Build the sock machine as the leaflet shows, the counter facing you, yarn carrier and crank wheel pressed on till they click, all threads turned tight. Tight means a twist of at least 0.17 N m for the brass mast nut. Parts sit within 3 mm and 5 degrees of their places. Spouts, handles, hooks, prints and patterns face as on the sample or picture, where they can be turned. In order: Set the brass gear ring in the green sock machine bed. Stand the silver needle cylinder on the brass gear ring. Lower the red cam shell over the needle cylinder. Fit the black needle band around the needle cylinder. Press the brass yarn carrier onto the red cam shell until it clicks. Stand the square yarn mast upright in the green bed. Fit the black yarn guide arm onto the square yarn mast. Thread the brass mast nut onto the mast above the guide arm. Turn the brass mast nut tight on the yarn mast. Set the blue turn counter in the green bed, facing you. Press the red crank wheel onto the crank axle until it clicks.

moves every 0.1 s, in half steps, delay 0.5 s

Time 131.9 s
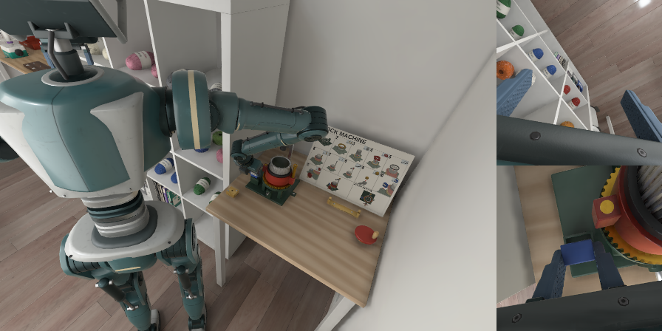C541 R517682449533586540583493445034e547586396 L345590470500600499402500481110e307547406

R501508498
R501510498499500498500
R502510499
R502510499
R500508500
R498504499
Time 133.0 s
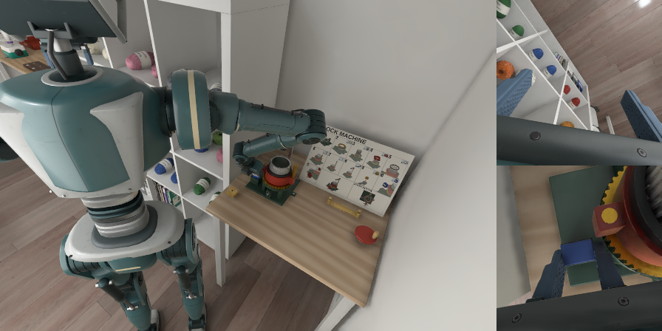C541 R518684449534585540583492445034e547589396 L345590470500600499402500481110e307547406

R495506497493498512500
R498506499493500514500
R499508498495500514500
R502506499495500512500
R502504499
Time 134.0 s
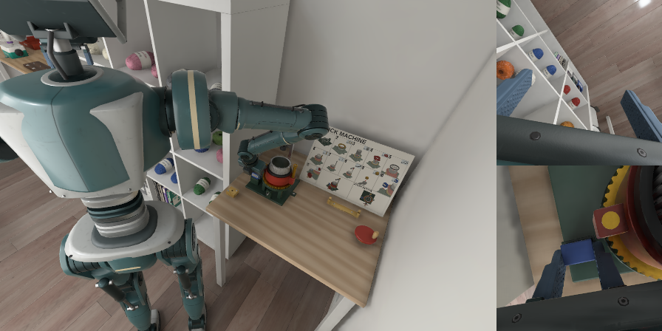C541 R518686449523591535584500445034e547585396 L345590470500600499402500481110e307547406

R499498498
R496478491
R490462478498500499500
R492470453491498498500
R496488422485496498500
R504510396481494497500
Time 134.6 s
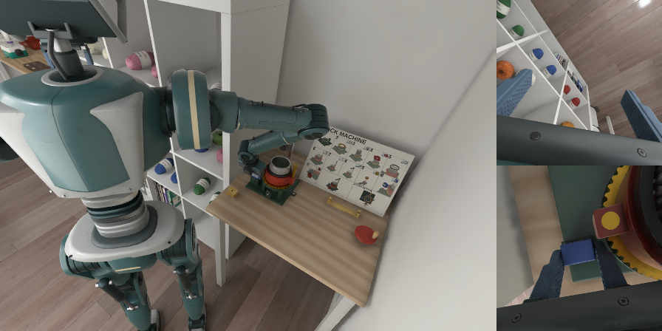C541 R518686449523591535584500446038e547585396 L345590470500600499402500481110e307547406

R513528381479490497540
R532534386483474498540
R557530401488456501540
R585510428491442498540
R608492455490436492539
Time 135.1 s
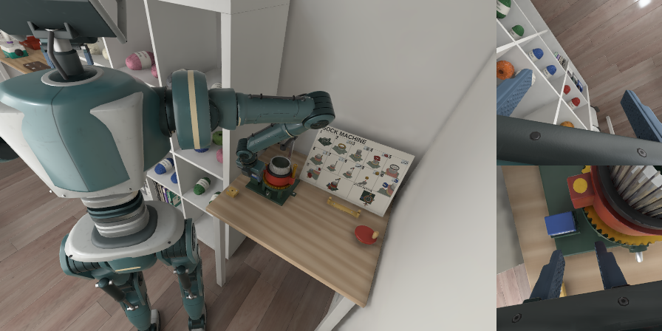C541 R516682432524593527585493448038e548575396 L345590470500600499402500481110e307547406

R619480465482436486500
R623474464474438480500
R624472460467444476500
R625474455460446473500
R624480453456448472500
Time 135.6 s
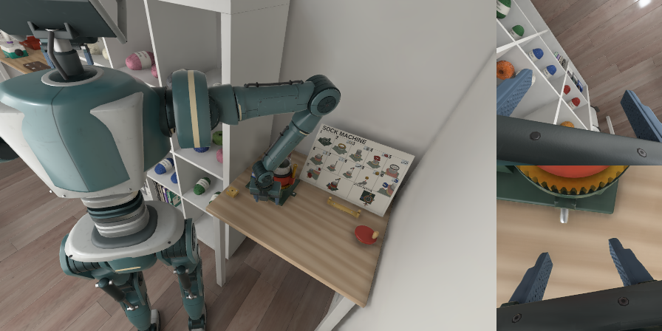C541 R534686408517596524598485489079e547563399 L345590470500600499402500481110e307547406

R628484452453450471500
R626488453455450470500
R623494456458450472500e498548523
R622498460458446472500e510554497
R619502465459444471500e518554475
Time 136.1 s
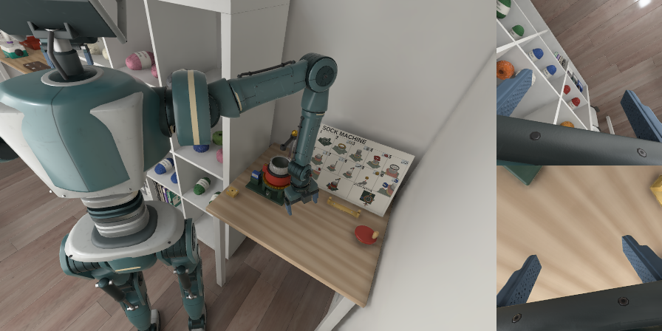C541 R568679396530595503583472548100e543554407 L345590470500600499402500481110e307547406

R622506468464446472500e529554445
R619508473469454475500e533550413
R597508477478466481500e527542412
R568510482486478487500
R533506491492490494500
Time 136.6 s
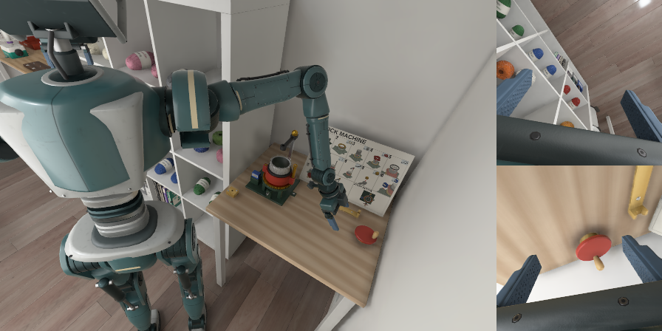C541 R602678385557581488540485590100e544566410 L345590470500600499402500481110e307547406

hold
hold
hold
hold
hold
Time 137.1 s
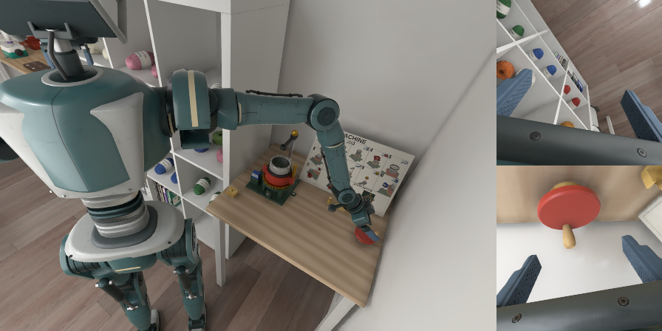C541 R624680380571570492512499599100e549577392 L345590470500600499402500481110e307547406

hold
R498502501
hold
R501502502500498500500
hold
R499500502
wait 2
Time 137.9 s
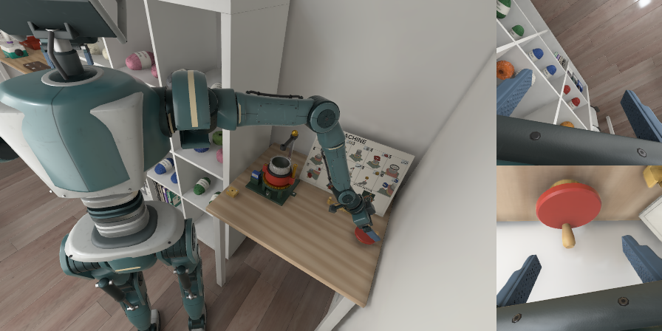C541 R624681380571570492512499599100e549577392 L345590470500600499402500481110e307547406

R500502500
hold
hold
R499500502
hold
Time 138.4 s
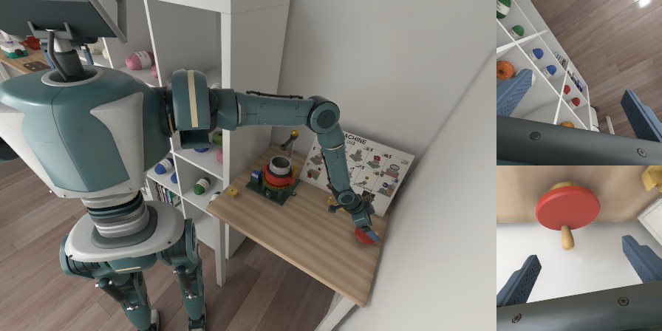C541 R623681381571570493511499599100e549577392 L345590470500600499402500481110e307547406

R501500502
R501500502
R501500502
hold
R501500502
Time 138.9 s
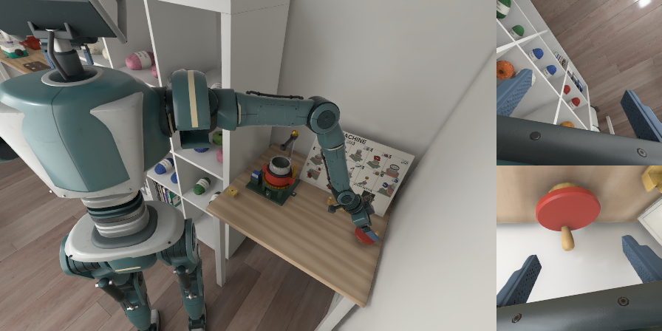C541 R623681381571570493511499599100e549577392 L345590470500600499402500481110e307547406

R499502502e500500500
R499516502499500502500e499512490
R498534499497500503500e494536516 Le499502498
R497546497
R497558505
R498572515
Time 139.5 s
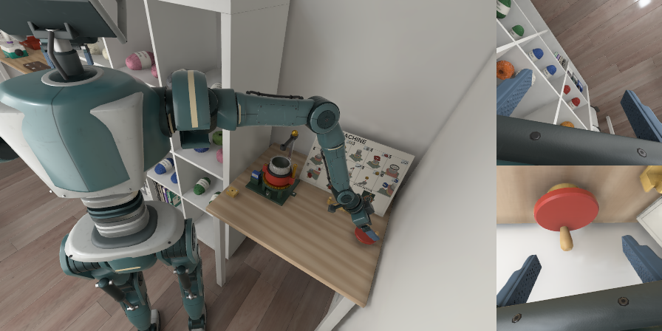C541 R623681382571570493511499599100e549577392 L345590470500600499402500481110e307547406

R499578529
R501566543
R502542549
hold
R503500503500500500460
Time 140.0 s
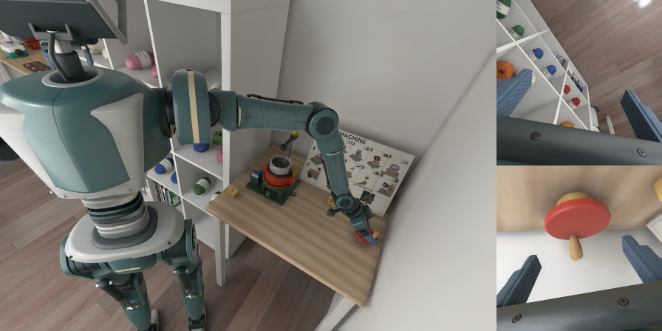C541 R623686376570571489515500599100e549584390 L345590470500600499402500481110e307547406

R501498496500500500460
R500498500500500500460
R500500500500500500460
R501500504500500500460
R501500504500500500490
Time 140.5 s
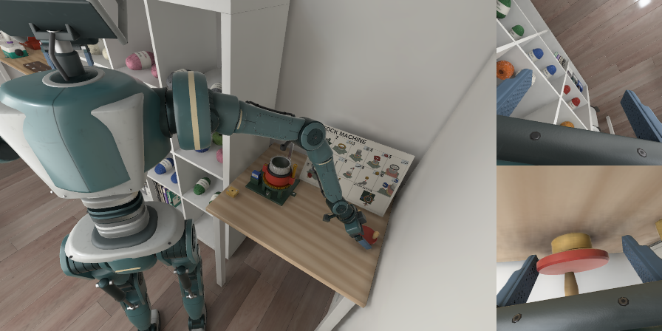C541 R623696380570571491512501599100e545594395 L345590470500600499402500481110e307547406

R501500504500500500490
R501500504502500499490
hold
hold
hold
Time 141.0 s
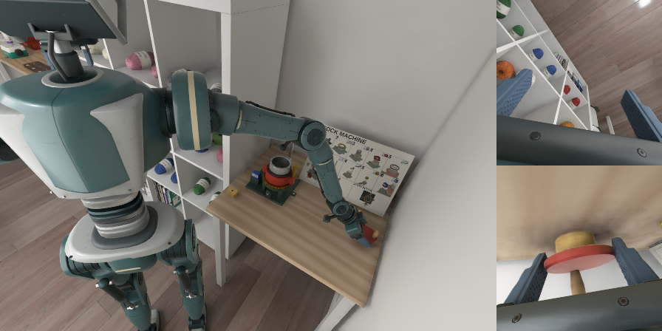C541 R623696380570571490513501599077e546594395 L345590470500600499402500481110e307547406

hold
R503478505
R500458506504500499500
R483448513520512497500
R457450519539524498500
R430456526549530500500
